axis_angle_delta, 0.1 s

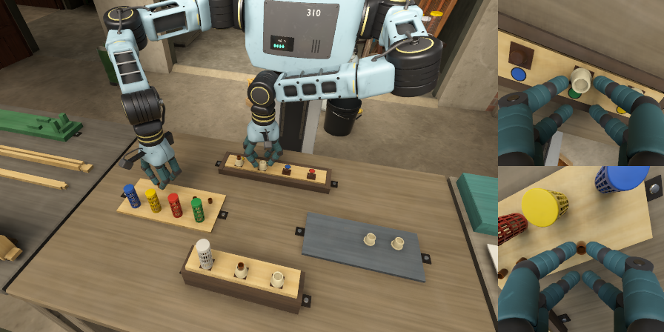R 500 -277 54, 0 0 -100, -39 -92 0, 8, tips 19 -12 131, 19 13 131, -19 9 130, -19 -9 130. L 350 -45 46, 0 0 -100, 35 -94 0, 25, tips 19 21 131, 19 -21 131, -19 -17 131, -19 18 131. Base. Camera 946 75 598, -70 -19 -69, -25 97 -1

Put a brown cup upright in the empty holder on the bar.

right position: -3.1 5.0 2.2; gripper: 0.0; thumb: 0.0 0.3 -0.1; index: 0.0 -0.4 -0.2; middle: 0.0 0.0 0.0; ring: 0.0 0.0 0.0
left position: 0.5 0.9 1.8; rotation: 0.12 0.11 0.99 0.5; gripper: 4.0; thumb: 0.0 0.8 -0.1; index: 0.0 -0.7 0.0; middle: 0.0 -1.0 0.0; ring: 0.0 1.0 0.0
base: 0.0 0.0 0.0
